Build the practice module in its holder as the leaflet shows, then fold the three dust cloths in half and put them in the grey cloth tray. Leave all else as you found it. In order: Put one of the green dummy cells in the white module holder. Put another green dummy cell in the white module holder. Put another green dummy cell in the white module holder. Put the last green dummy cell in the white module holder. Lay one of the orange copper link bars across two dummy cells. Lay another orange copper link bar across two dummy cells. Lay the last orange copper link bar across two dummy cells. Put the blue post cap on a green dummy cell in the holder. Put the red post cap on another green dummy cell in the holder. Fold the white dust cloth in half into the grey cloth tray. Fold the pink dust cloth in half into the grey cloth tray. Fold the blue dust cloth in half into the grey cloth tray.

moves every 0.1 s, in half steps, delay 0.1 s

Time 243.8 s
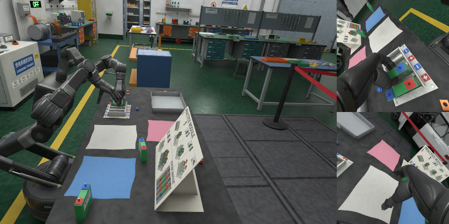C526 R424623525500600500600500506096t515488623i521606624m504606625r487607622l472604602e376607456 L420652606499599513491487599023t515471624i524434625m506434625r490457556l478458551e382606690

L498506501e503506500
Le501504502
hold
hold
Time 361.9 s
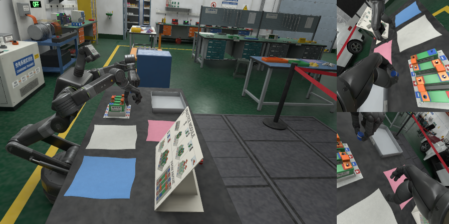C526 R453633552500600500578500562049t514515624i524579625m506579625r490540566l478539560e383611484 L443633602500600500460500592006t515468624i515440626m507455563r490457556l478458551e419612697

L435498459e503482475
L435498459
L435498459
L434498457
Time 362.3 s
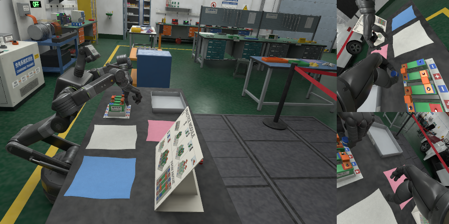C526 R453633552500600500578500562049t514515624i524579625m506579625r490540566l478539560e383611484 L431633594500600500460500592006t515468624i515440626m507455563r490457556l478458551e419608692

L435500459
L437502460
L444514467
L455526474
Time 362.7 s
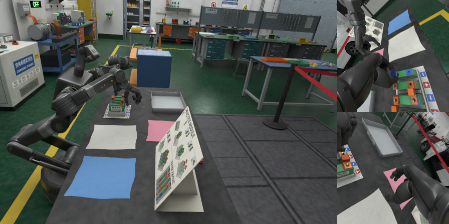C526 R453633552500600500578500562049t514515624i524579625m506579625r490540566l478539560e383611484 L419633586500600500460500592006t515468624i515440626m507455563r490457556l478458551e420605685

L473534485t503489497
L488534494
L498528501
L500520503
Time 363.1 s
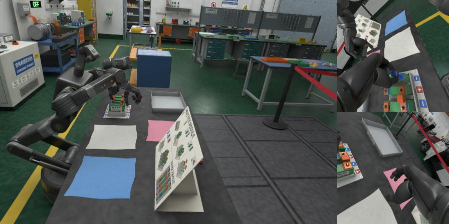C526 R453633552500600500578500562049t514515624i524579625m506579625r490540566l478539560e383611484 L414639582500600500460500592006t516468624i515440626m507455563r490457556l478458551e421605681

hold
L497502502e497494500
Le498496501
hold
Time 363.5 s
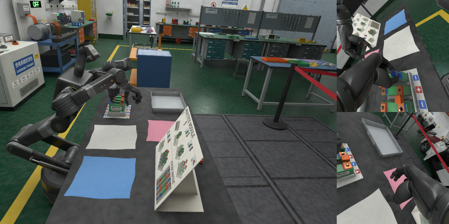C526 R453633552500600500578500562049t514515624i524579625m506579625r490540566l478539560e383611484 L414642582500600500460500592006t516468624i515440626m507455563r490457556l478458551e421606681

L498498501
hold
Lt500488496
hold
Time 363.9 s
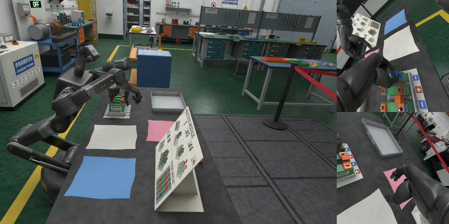C526 R453633552500600500578500562049t514515624i524579625m506579625r490540566l478539560e383611484 L414642582500600500460500592006t516468624i515440626m507455563r490457556l478458551e421606681

hold
L498500501
L500502503
L500504503
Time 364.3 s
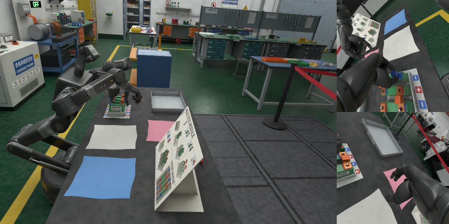C526 R453633552500600500578500562049t514515624i524579625m506579625r490540566l478539560e383611484 L414642582500600500460500592006t515468624i515440626m507455563r490457556l478458551e421606681

L500504503
L498504501
L498504501
L498504501
